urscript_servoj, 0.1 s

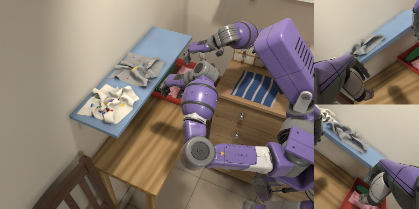R joints 123 44 -62 111 61 -92 55, 572 -134 319, 16 2 -99, 98 8 16, 33, tips 15 23 124, 21 71 126, 4 71 125, -13 72 122. L joints 132 35 -74 109 61 -94 69, 566 74 317, 15 0 -99, -99 0 -15, 33, tips 15 -23 124, 21 -71 125, 4 -72 125, -12 -71 122. Torso joints 342. Base. Camera 184 828 1168, 36 -58 -73, -87 -48 -4
servoj([2.1488, 0.7625, -1.0850, 1.9309, 1.0561, -1.6043, 0.9562]) # right
rq_move(166) # right
set_thumb([0.015, 0.023, 0.124]) # right
set_index([0.021, 0.071, 0.126]) # right
set_middle([0.004, 0.071, 0.125]) # right
set_ring([-0.013, 0.072, 0.122]) # right
servoj([2.3003, 0.6130, -1.2837, 1.9069, 1.0579, -1.6366, 1.2055]) # left
rq_move(167) # left
set_thumb([0.015, -0.023, 0.124]) # left
set_index([0.021, -0.071, 0.125]) # left
set_middle([0.004, -0.072, 0.125]) # left
set_ring([-0.012, -0.071, 0.122]) # left
set_torso([0.342])
set_base([0.000, 0.000, 0.0000])

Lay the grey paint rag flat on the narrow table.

servoj([2.2338, 0.6587, -1.0643, 1.8012, 1.1151, -1.6693, 0.8958]) # right
set_middle([0.004, 0.070, 0.125]) # right
servoj([2.3539, 0.6239, -1.2286, 1.8150, 1.1448, -1.6586, 1.0846]) # left
set_middle([0.004, -0.071, 0.125]) # left
set_base([0.000, 0.000, 0.0001])
